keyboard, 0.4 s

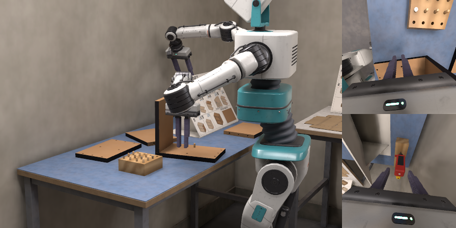R 79 358 2699, 28 86 41, -83 0 56, 66. L 45 532 1932, 0 100 0, -93 0 36, 18. Base. Camera 605, 0 21 98, 100 0 0

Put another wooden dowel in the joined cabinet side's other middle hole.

L> a91 r9 s61
